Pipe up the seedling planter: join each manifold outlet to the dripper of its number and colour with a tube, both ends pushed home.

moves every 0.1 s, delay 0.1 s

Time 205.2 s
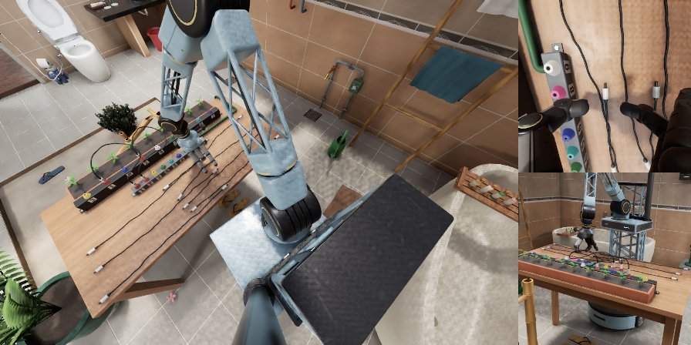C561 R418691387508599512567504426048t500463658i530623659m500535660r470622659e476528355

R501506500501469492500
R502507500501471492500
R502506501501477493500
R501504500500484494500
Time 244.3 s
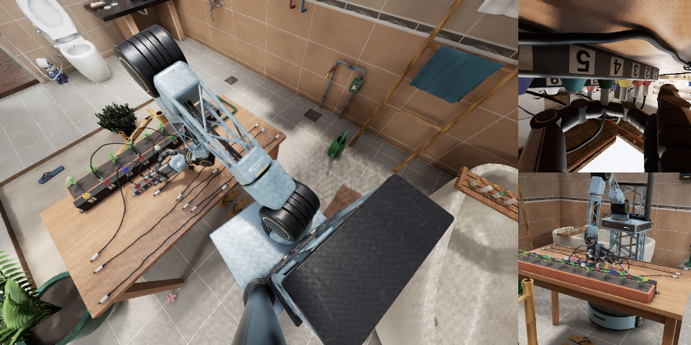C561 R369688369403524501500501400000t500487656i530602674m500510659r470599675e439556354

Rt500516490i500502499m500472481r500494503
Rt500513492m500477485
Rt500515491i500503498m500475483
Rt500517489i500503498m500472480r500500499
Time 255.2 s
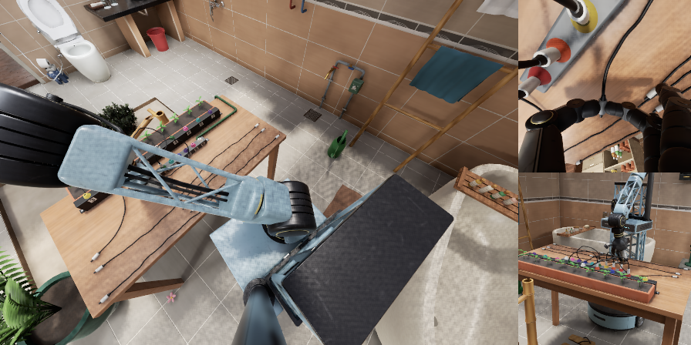C561 R370694331509597478600492503006t500481657i530595677m500510660r470594677e423546288

R501480501500501503500
R502467503501502507500
R503457507503502512500e534464492
R503454509506501516500
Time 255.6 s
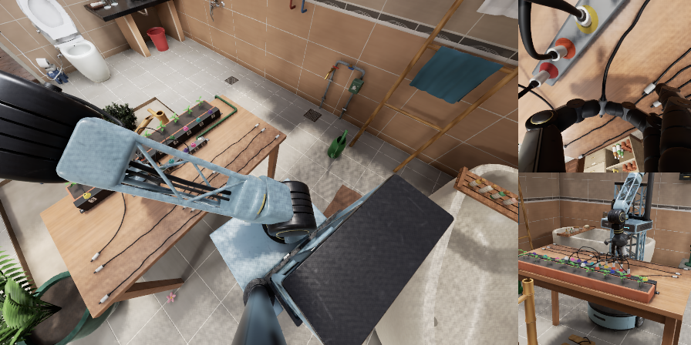C561 R371687332504598478600496502006t500481657i530595677m500510660r470594677e428540288

R503455510509501518500
R504454518512502519500t500511494
R505455527515503519500t500512493m500481488
R504459536518504519500
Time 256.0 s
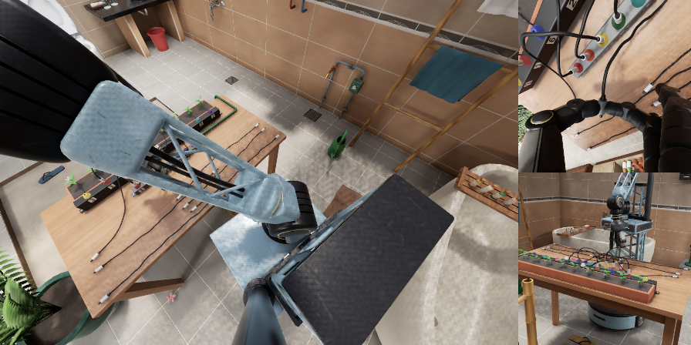C561 R371668337479597490598521501006t500481657i530595677m500510660r470594677e448522286

R504467544522504517500t500514491m500478485
R504476546523504514500t500518489i500500499m500473480r500501499
R503486539520504508500t500520487m500470477
R503494532516504504500t500522485m500467473
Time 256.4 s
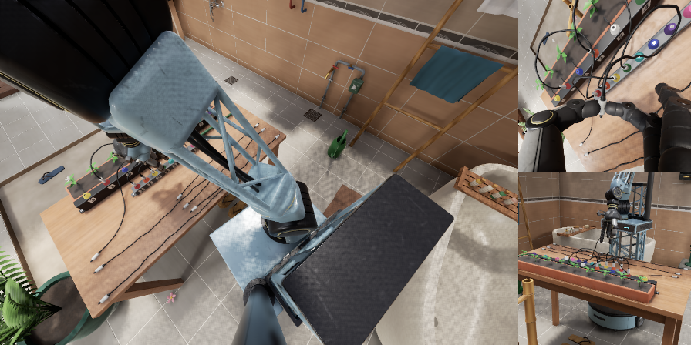C561 R372653355456588518590543506005t500481657i530594677m500510660r470594677e465511289

R501498527514503503500t500523484m500466471
R501499527514502503500
R502499536519503503500e496503522
R502501548527504501500e480511515
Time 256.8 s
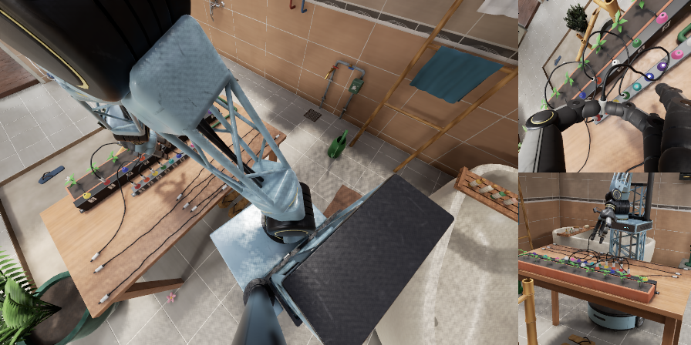C561 R373651368453580538588546512005t500482657i530594676m500510660r470595676e468510294

R500505556531505499500e462521508
R501509559532506498500
R501513555531505496500e447536513
R501519550529505494500e449540527
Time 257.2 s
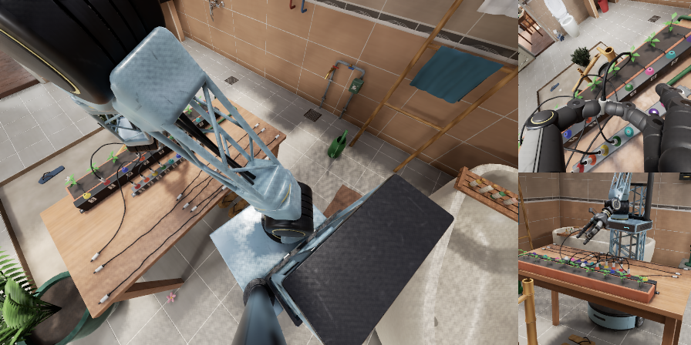C561 R374652390457558569590538523005t500482657i530594676m500510660r470595676e455518299

R502525546526505493500e452545537
R501532536523503492500e455548540
R501538525520501491500e459552539
R501541519518501492500e463554537
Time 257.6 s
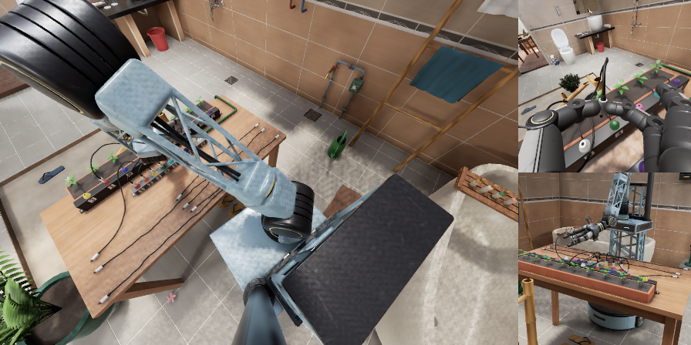C561 R375661409466533588594518529005t500482657i530594676m500510660r470595676e436535312

R500540513514500493500e465551520
R500535506509499494500e470542505
R500520501
R500508500502500499500t500522485i500499501m500467473r500499501
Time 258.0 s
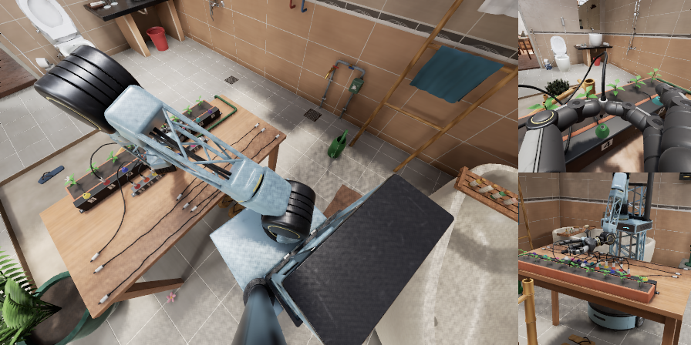C561 R375676415469518593595501531005t500482657i530594676m500510660r470595676e423554321

Rt500519487i500498501m500470477r500497501
Rt500516490i500495502m500475482r500495502
Rt500513492i500494503m500479486r500493503
R501500501t500510493i500497501m500483489r500497501
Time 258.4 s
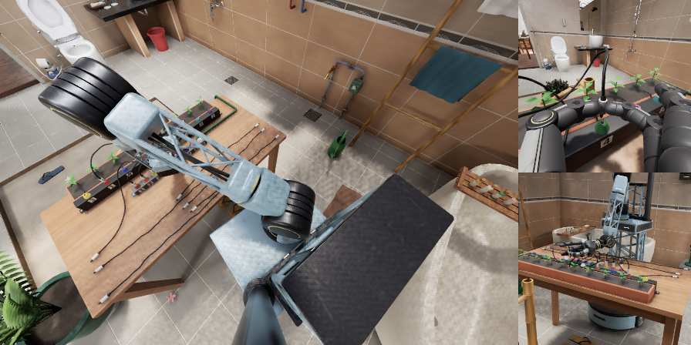C561 R375678415469517594595500531005t500482657i530593677m500510660r470592677e421557321

R501503500504500499500i500501500r500501500
R501506500507500497500t500510494i500503499r500504499
R501508499506500498500t500512493i500504498m500481487r500504498
R500506500t500510494m500483489
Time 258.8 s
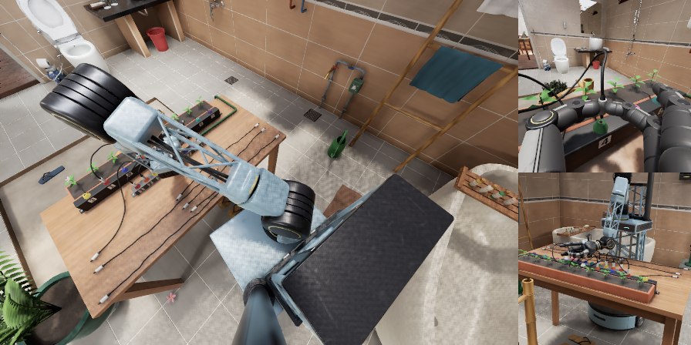C561 R376679415470513594595497531005t500481657i530591678m500510660r470591678e418560320

R501505500i500502499r500502499
R500505500
R500504500
R500503500
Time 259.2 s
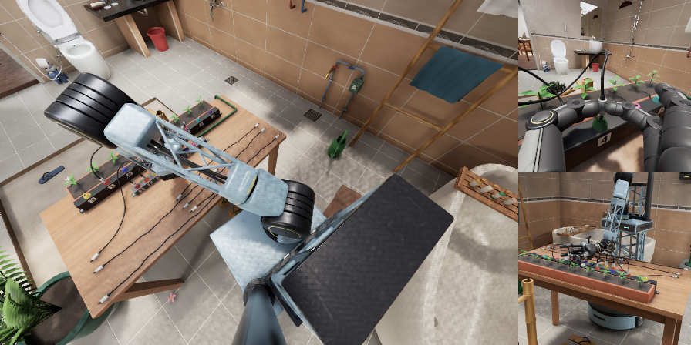C561 R376681415470511595595496531005t500481657i530594676m500510660r470594676e416564320

R500503500
R500503500
R500502500
Rt500513493i500501500m500479486
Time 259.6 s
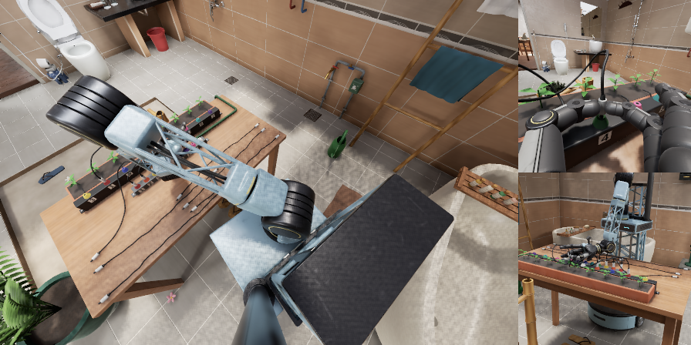C561 R375683416470511595595496531005t500481657i530594676m500510660r470595676e415565320

Rt500515491m500476483
Rt500517489m500473479
Rt500521486m500468474
R500504500t500523485m500466471
R500505500
Rt500524484i500499500m500463470
Rm500463469
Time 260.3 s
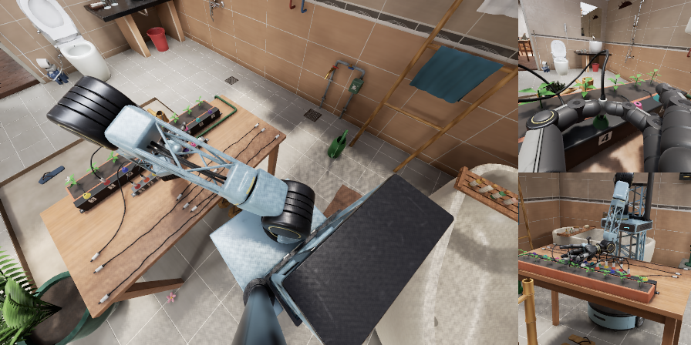C561 R375683416470511595595496531005t500482657i530595676m500510660r470595676e415565321

hold
R501505500
hold
R501506499
R501507499
R501508498
hold
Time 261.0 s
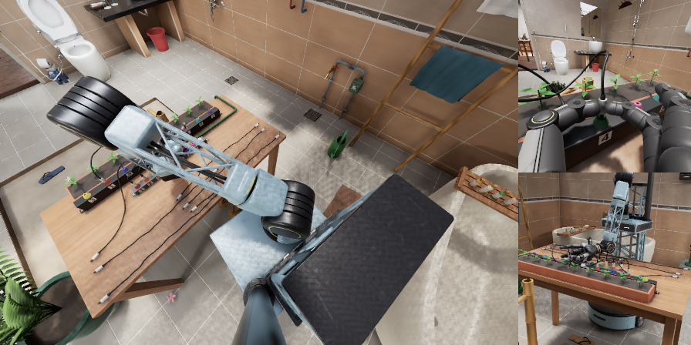C561 R375683416470510595595496531005t500482658i530594676m500510661r470595676e415565321

hold
R501508499
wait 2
R501504499
R501500499
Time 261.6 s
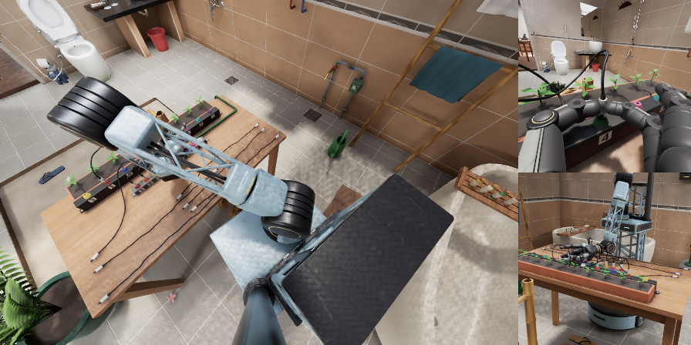C561 R375683416470510595595496531004t500482658i530594676m500510661r470595676e415565320

R501498499
R501496499
Rt500523484m500465470r500499500
Rt500520487i500496502m500469475r500496502
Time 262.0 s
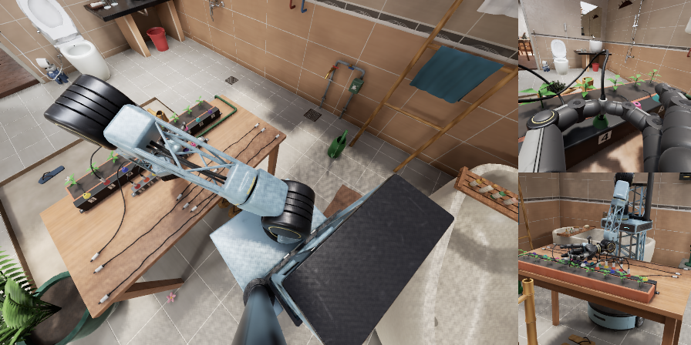C561 R376682415470511595595496531004t500482658i530594676m500510661r470595676e416564320

Rt500517490i500491503m500473480r500492503
Rt500514492i500492503m500477484r500492503
Rt500512493i500498501m500480487r500498501
R500499501499500502500i500504499r500503499
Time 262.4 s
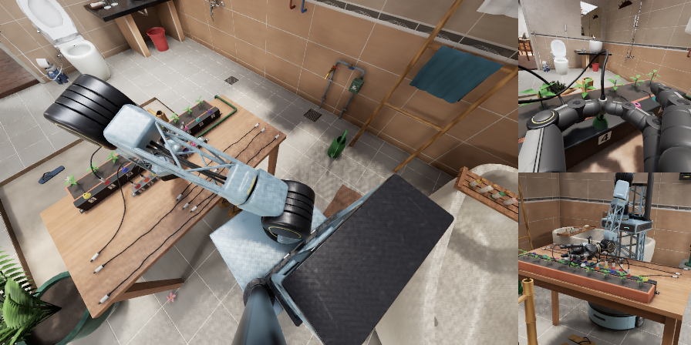C561 R376682415470511595595496531005t500482658i530587679m500510661r470587679e416564320

R500500502499500504500i500506498r500505498
hold
R500502501500500501500i500503498r500504498
R499502500
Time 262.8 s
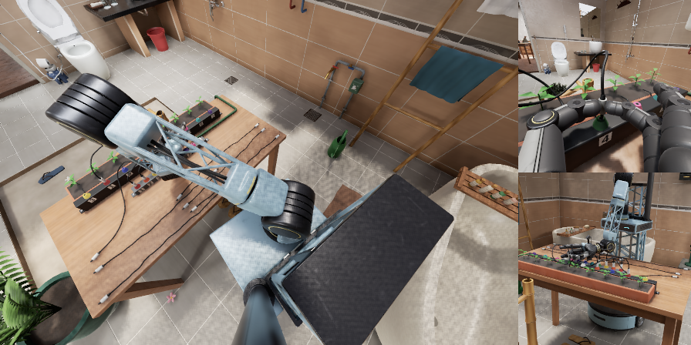C561 R376682416469511595595499531005t500482658i530592677m500510661r470592677e416564320

R500503500
R500503500
R500503500
R500502500
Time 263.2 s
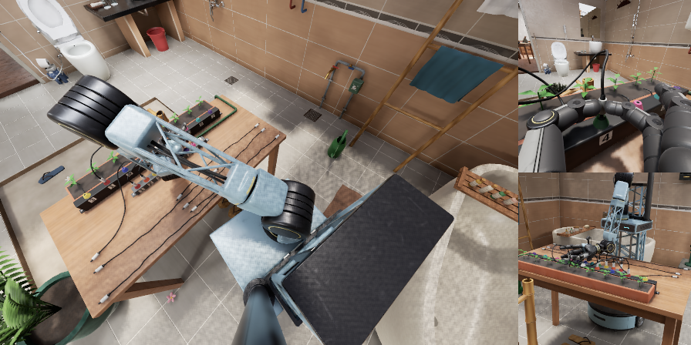C561 R376683416469511595595499531005t500482658i530593676m500510661r470594676e415565321

hold
Rt500514491i500501500m500477484r500501500
Rt500517490m500474481
Rt500520487i500501500m500469476
R501503500t500522485m500466472
R501504500t500524483m500464468
R501505500
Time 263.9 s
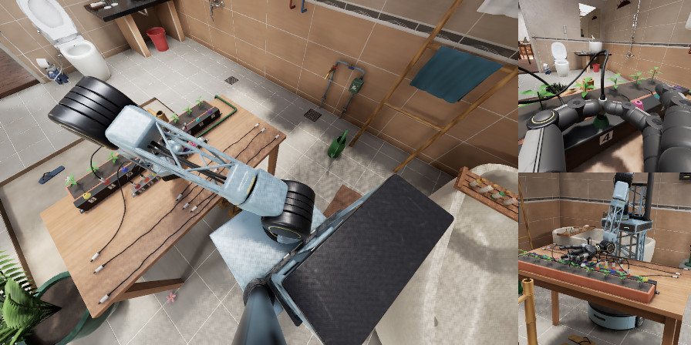C561 R375683416469510595595500531005t500482658i530595676m500510661r470595676e415565321

R501506499
R501506499
hold
hold
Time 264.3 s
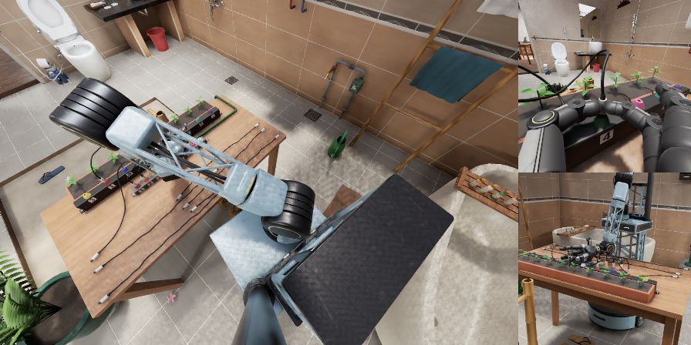C561 R375684416469510595595500531004t500482658i530595676m500510661r470595676e415566321

hold
R501502500t500513492m500479486
R500500500t500500501m500499500e502498503
R500499500t500499500m500501500
R500498500t500499500
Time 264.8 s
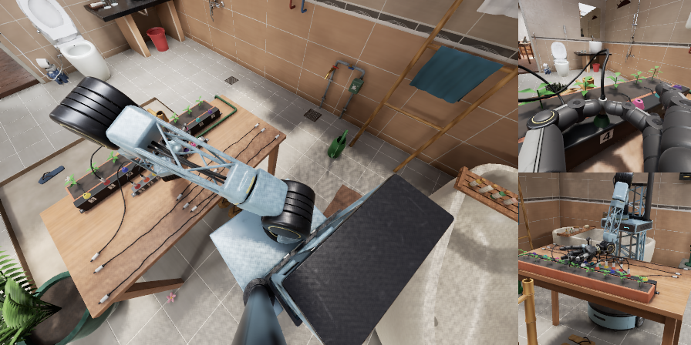C561 R375684416469511595595500531005t500482659i530595676m500510661r470595676e415566321

R500494501t500499499
R499489502t500499500m500501500
R498487502t500495499i500502499m500505499r500502499
R497490502t500491500i500515492m500512499r500515492
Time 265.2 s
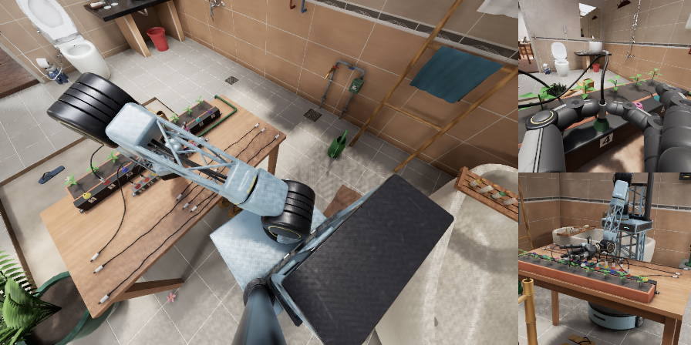C561 R375681416469511595595500531009t500480658i530595676m500512661r470595676e416564321

R498495501t500493500i500517491r500517491
Rt500497500i500517490m500506499r500520488
R500499500t500501500i500515489m500501500r500515489
Rt500503500i500513490r500511491
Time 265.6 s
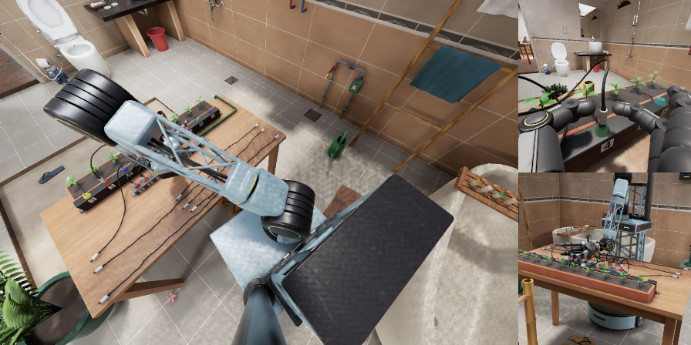C561 R374679416469511595595499531025t500474658i530612667m500522660r470614666e417562321

Rt500505500i500511492m500498500r500507493
R500501500t500506500m500495500
Rm500495500
Rt500504500m500495500
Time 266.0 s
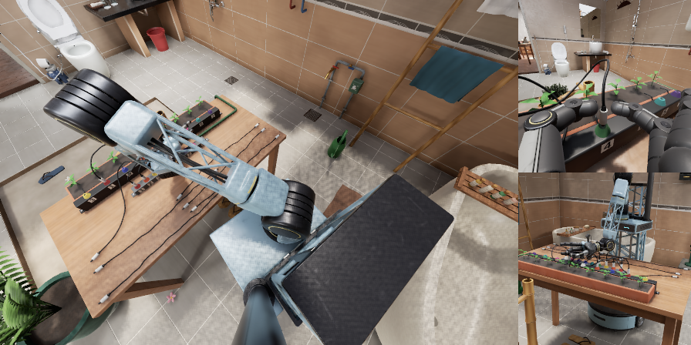C561 R374679416469511595595499531017t500479658i530625657m500519660r470619662e417562321

Rt500503500m500495500
Rt500503500m500495500
Rt500504500m500495500
Rt500504500m500495500
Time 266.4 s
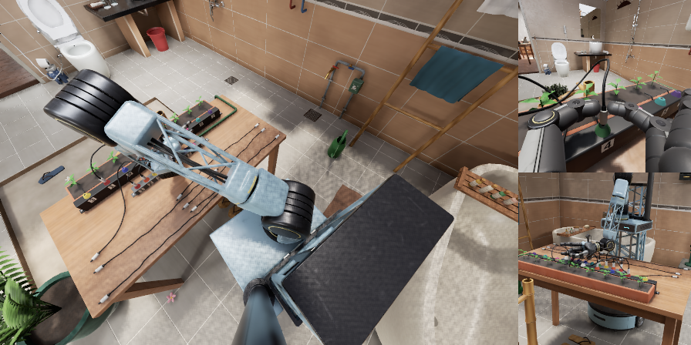C561 R374679416469511595595499531008t500482658i530625657m500513660r470619662e417562321

Rt500504500m500495500
R501500498t500504500m500495500
R501501496t500500499m500499499
R501503496t500504497i500497503m500493496r500504496
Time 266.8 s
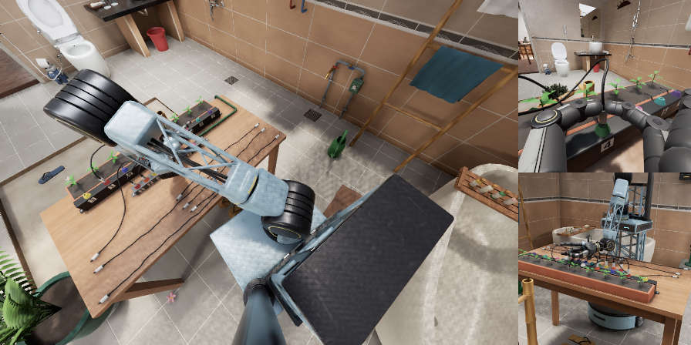C561 R375679416469511595595499531001t500485659i530625657m500510661r470619662e417562320

R501506498t500504497i500496503r500503497
R501509499
R501512500t500505497i500498502r500503497
R502514499t500506497i500497503m500493496r500504497
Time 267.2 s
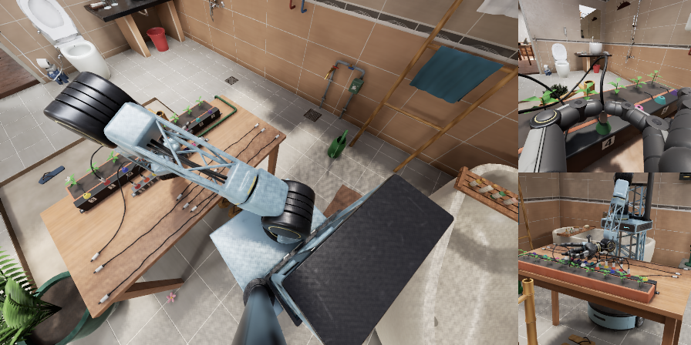C561 R374680416469510595595500531001t500484659i530621660m500509660r470617664e416563320

R501516498i500496503m500492496r500504497
R500516498t500507496i500498501m500491495r500503497
R500517498
R500512498t500507496i500498502m500489495
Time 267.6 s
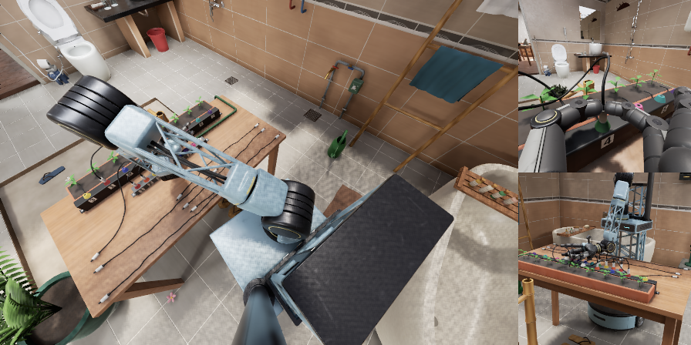C561 R374681416469509595595500531001t500485659i530618663m500509660r470619662e415565321

R500507499498500499500m500489494r500496503
R500506499t500508495i500495503m500488493
Ri500500499m500487493r500495504
Rt500509495i500501499
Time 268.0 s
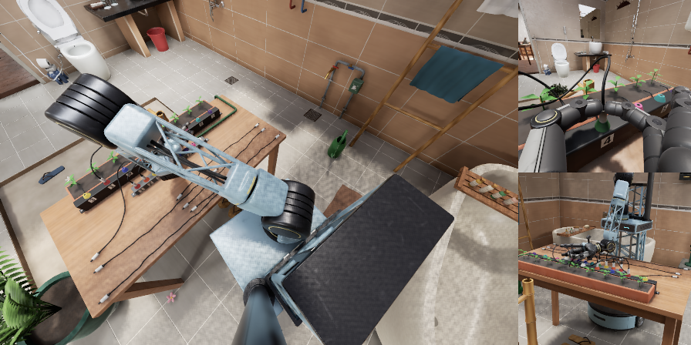C561 R375681416469510595595500531001t500485659i530614666m500509660r470616664e416564320

Rt500509494i500499501m500486492r500498502
hold
R500502499t500510494i500496503m500484491r500498501
R500499500t500511493i500497502r500501499e503496503
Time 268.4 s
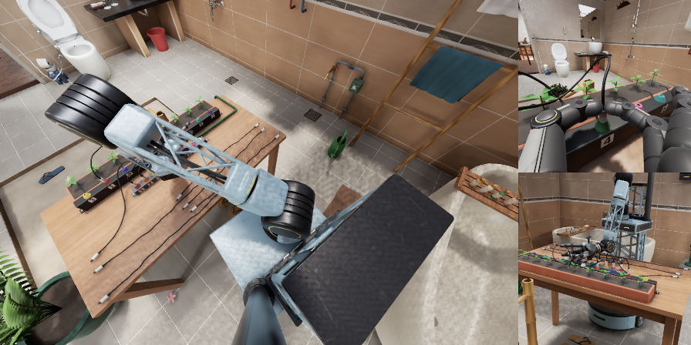C561 R375681416469510595595500531001t500485659i530614666m500509660r470614666e416564320

R500497500m500483490
R500496500t500512492i500498501m500482489r500498501
R500496500i500497502m500482489
Rt500513492i500494503m500481488r500494504
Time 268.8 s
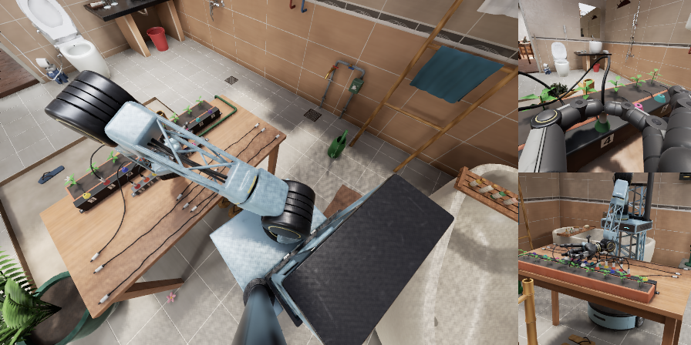C561 R375680415469511595595500531000t500486659i530611667m500508660r470612667e417563321

Ri500494504r500494504
Rt500513492m500480487r500494503
Rr500497502
Ri500500499r500499500
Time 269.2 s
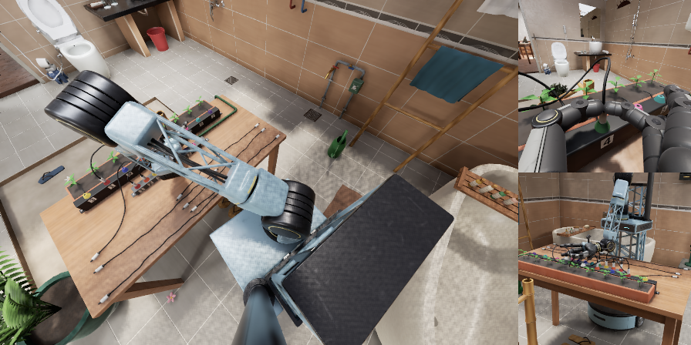C561 R375680415469511595595499531000t500487658i530605671m500508660r470605671e417563321

Rt500504496i500505497m500490492r500506497
Rt500489499i500514490m500510498r500513491
Rt500478500i500515489m500524500r500517488
Rt500476501i500514489m500527501r500514489
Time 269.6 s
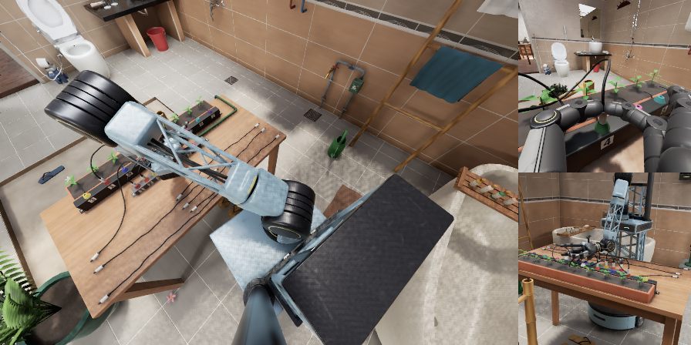C561 R375680416469510595595500531005t500483657i530613666m500511658r470613666e417563321

Rt500483501
Rt500492500m500508500
Ri500502498
hold
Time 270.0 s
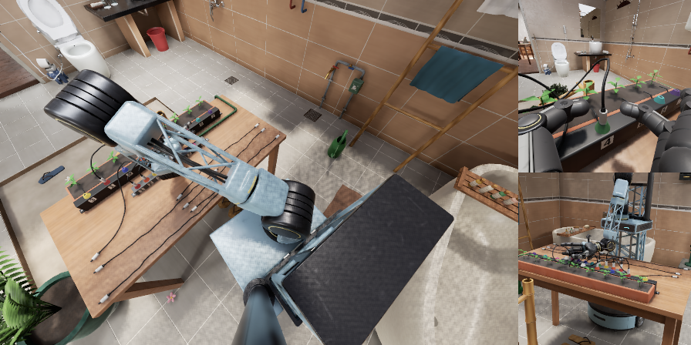C561 R375680415469511595595500531048t500464658i530624658m500535660r470624657e417562321

hold
R501498500i500501500
R501496498
R502493495
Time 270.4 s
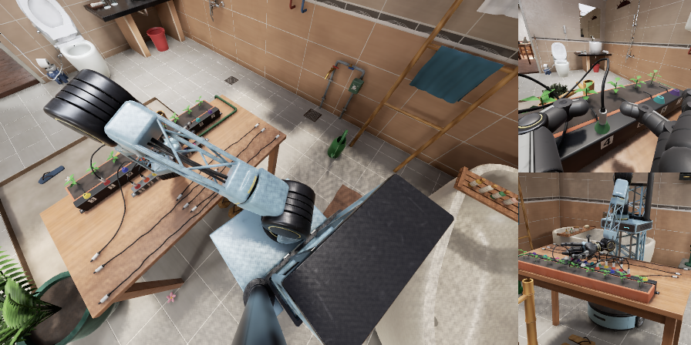C561 R375679415469511595595500531049t500463658i530626656m500535660r470625657e417562321

R505488485499499499500
R509481475498499498500
R515470466496502496500
R519462464494505495500
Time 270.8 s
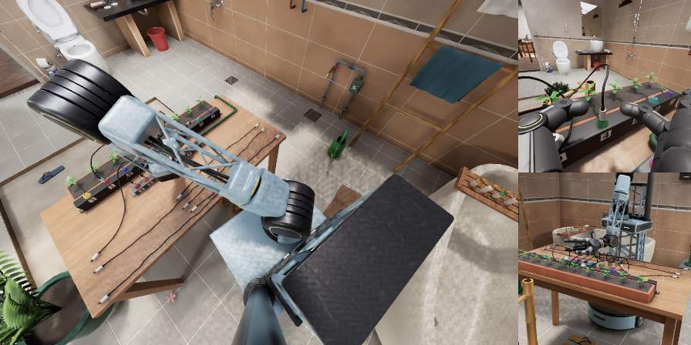C561 R378673408469513594595498532049t500463658i530625657m500535660r470625657e420555317

R524457475493509496500e540447480
R529455491493512497500e544450488
R538462509491515496500
R547471521489518495500
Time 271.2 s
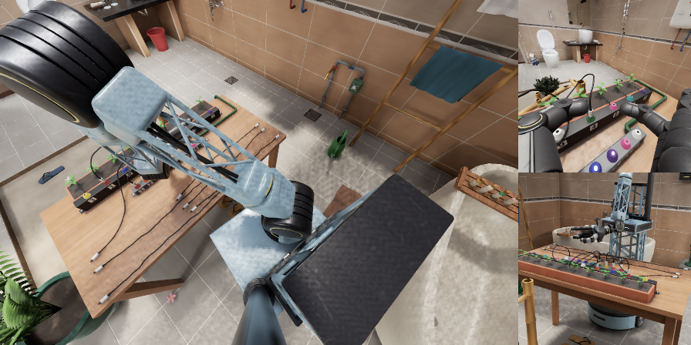C561 R389656400482524595598496520049t500463658i530625657m500535660r470625657e435535308

R553481528486519495500
R555488530484519496500
R556492530483519497500
R556495531482519498500
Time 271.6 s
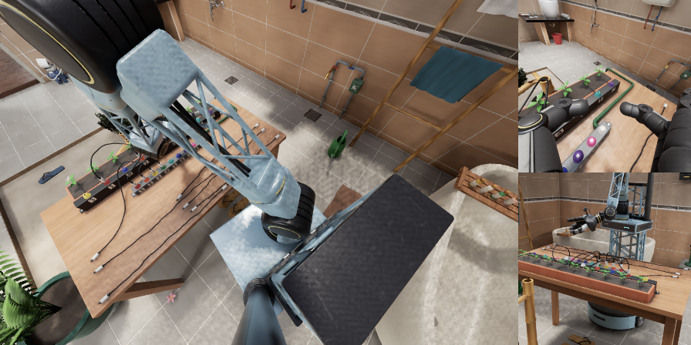C561 R411649410508543590599491495049t500463658i530625657m500535660r470625657e452522311

R557497531481518500500
R557497531481517503500
R555498529482515505500
R551500527484513506500
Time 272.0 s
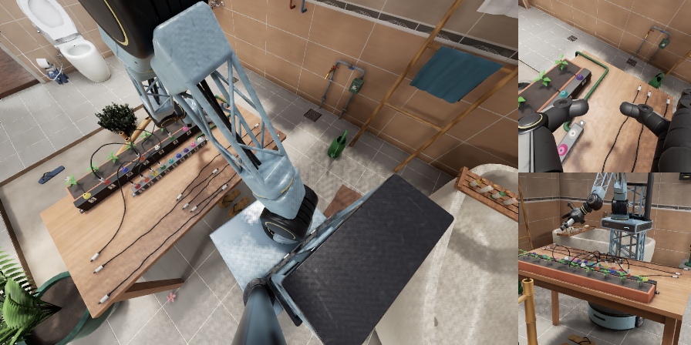C561 R435648422528565571596488474049t500463658i530625657m500535660r470625657e466515319

R548502525485512506500
R545506524487510507500
R543509523488509507500
R535509518490508506500
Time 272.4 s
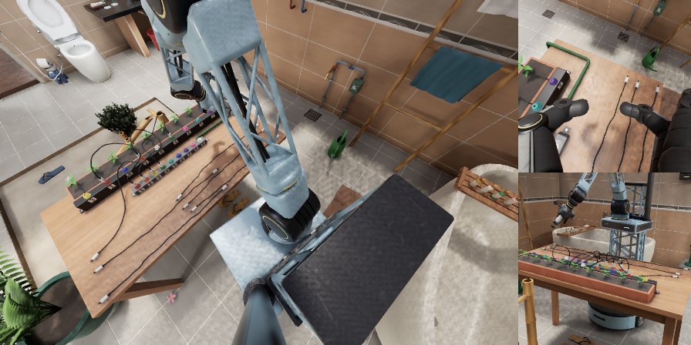C561 R455651432530580552591491461049t500463658i530625657m500535660r470625657e478513328

R523508512493506505500e520501521
R514507507496503503500e522501520
R513506506497503502500e524502520
R513506507497503503500e525503520
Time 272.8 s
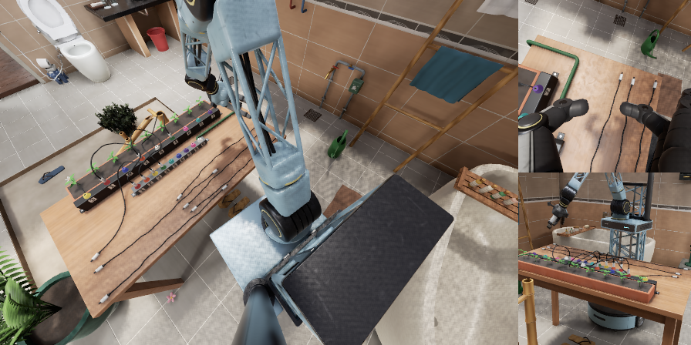C561 R464654437529586542589492455049t500463658i530625657m500535660r470625657e487513336

R513507507497503503500e525503520
R513507507496502503500e526503520
R513507506496502503500e526505519
R514508507496503503500e528506520
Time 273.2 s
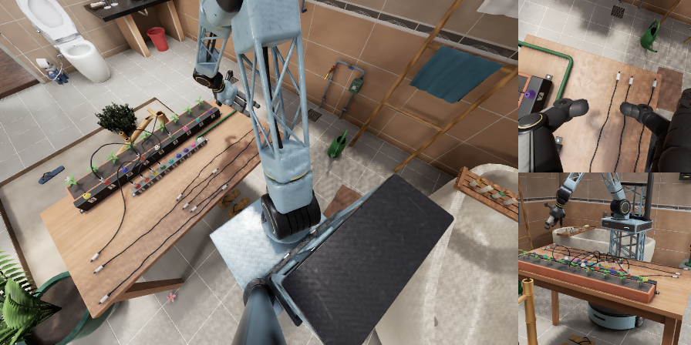C561 R469657439527589537587493451049t500463658i530625657m500535660r470625657e497515345

R516512508496504504500e529508522
R517515509496504504500e531510525
R518517510496504504500e532512525
R518516509496504505500e533514524
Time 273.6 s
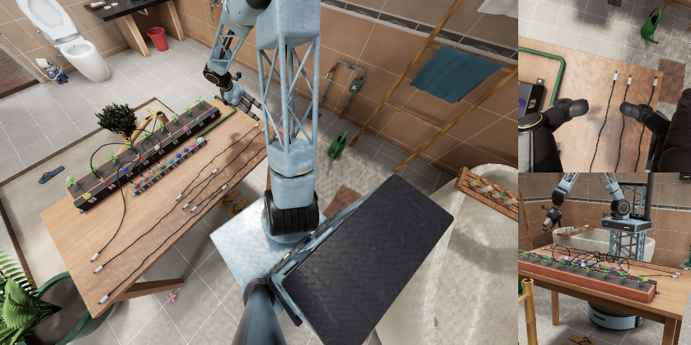C561 R476662442525592530585495447049t500463658i530625657m500535660r470625657e508518354

R521523511495505504500e530518527
R528536514494506503500e524525534
R532549517493507502500e520532540
R533554517493508502500e518537541
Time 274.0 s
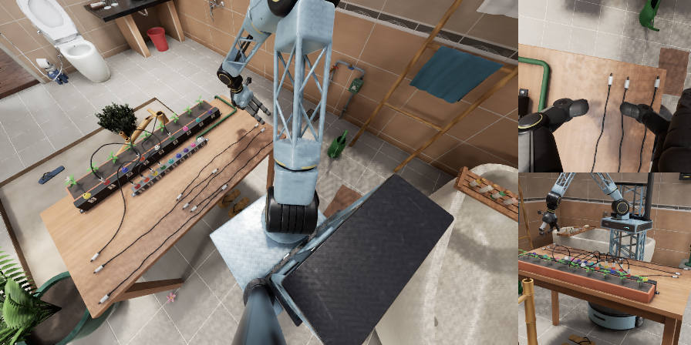C561 R486674447522595521580494441049t500463658i530625657m500535660r470625657e520526366

R528549514495507501500e516535535
R520537510496505501500
R512523506498503501500
R506510502
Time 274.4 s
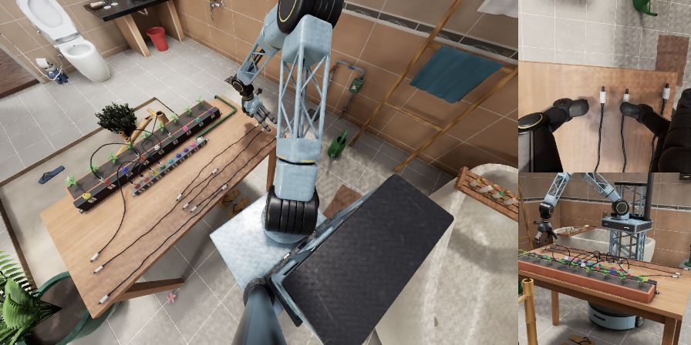C561 R496693452522597511575491434049t500463658i530625657m500535660r470625657e527540380

hold
hold
R500499500
hold
R500500500t500501500m500499500
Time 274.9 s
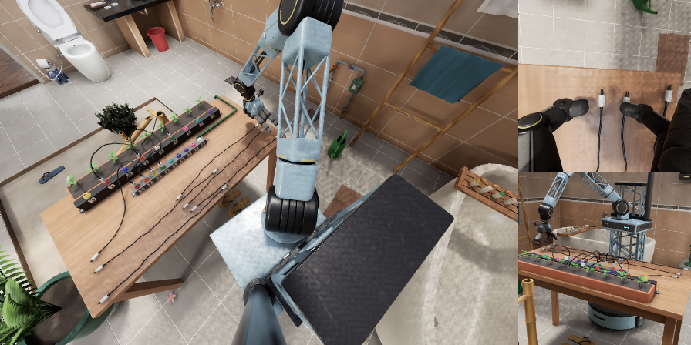C561 R497694453522597511574491434049t500463658i530625657m500535660r470625657e528542382

R499507499t500505500m500495500
R497516498t500508500m500492500
R496523496500499500500t500511500m500489500
R496524496t500506500m500495500
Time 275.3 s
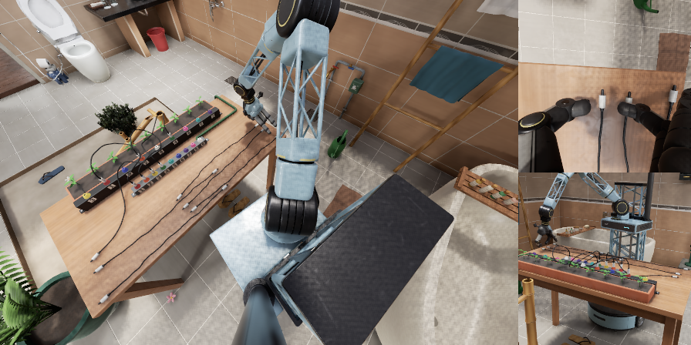C561 R496698452522597511574491434038t500468658i530625657m500529660r470625657e527543383

R498521497t500504500m500495500
R499516499t500502500
R500510500t500502500
Rt500499500
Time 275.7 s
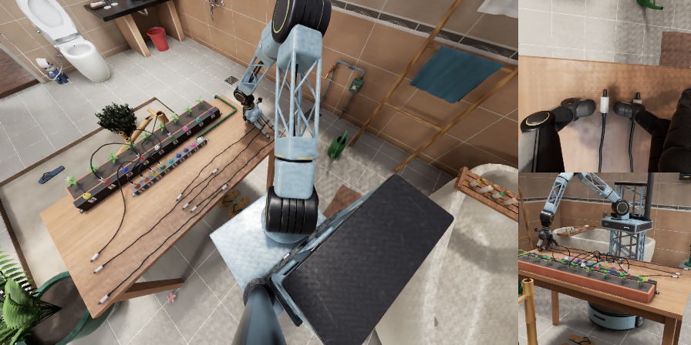C561 R495706452521597512575491434026t500474657i530625657m500523660r470625657e525548387

Rt500503498i500497502m500491496r500496503
Rt500507497i500494505m500484492r500493506
Rt500511496i500492506m500480490r500493506
Rt500517493i500492506m500476486r500492506
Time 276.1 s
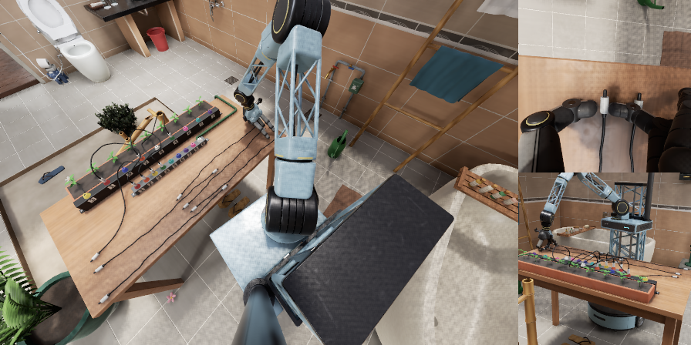C561 R495707452521597512575492434012t500478655i530621660m500512655r470620661e525548388

Rt500521490i500492506m500474483r500492506
Ri500492505m500474482r500492506
Rt500523487i500492505m500471480r500492505
R501499500t500524486i500492505m500469479r500492505
